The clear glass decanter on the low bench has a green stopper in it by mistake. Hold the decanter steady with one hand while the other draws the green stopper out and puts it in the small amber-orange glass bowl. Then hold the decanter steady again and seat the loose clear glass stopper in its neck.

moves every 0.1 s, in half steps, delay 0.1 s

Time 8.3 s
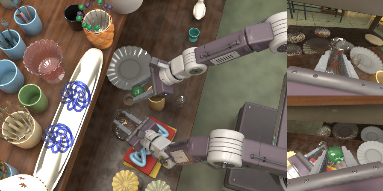C570 R487796364432573493490500599041e590714375 L468824347433544560566500575034e548741301

R572524580502514498500
R573524582500516498500
R575524584500518498500
R575524584500518498500
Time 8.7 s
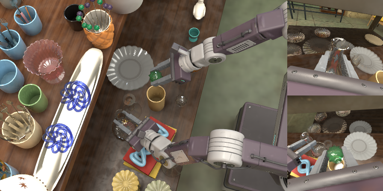C570 R503802380431573500501500600041e597708380 L468824347433544560566500575034e548741301

R573524584502518500500
R571526582502520500500
R568530580500520498500
R566538576500520498500
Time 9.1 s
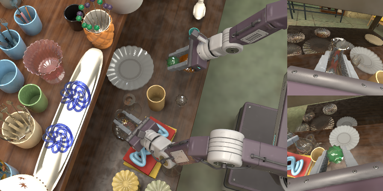C570 R518807397432573509514500599041e601705386 L468824347433544560566500575034e548741301

R562546568502520500500
R556554560502518500500
R543564549500516500500
R533572537500512498500
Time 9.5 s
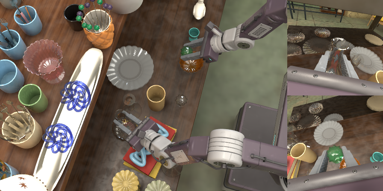C570 R530818411434573518527500596041e596710393 L468824347433544559566500575034e548741301

R525576525502508498500
R519574517502506500500
R514560514
R510540510500504500500
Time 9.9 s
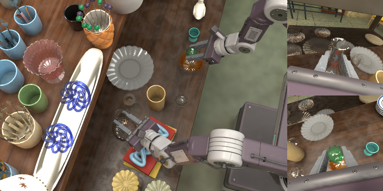C570 R535834416435573522532500595041e586722399 L468824347433544559566500575034e548741301

R506518504
hold
R500498498
hold
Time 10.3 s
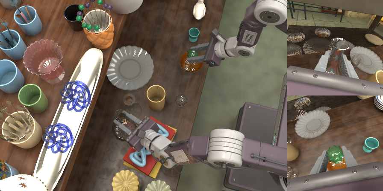C570 R536838417436573523534500594041e585724399 L468824347433544559566500575034e548741301

R500502500
R502514500
R502528500
R502542500
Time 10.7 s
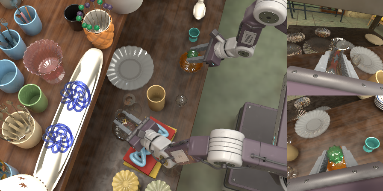C570 R535840417436573523533500594041e583727400 L468824347433544559566500575034e548741301

R502546500
R502538500
R500524500500500500517
R500510500
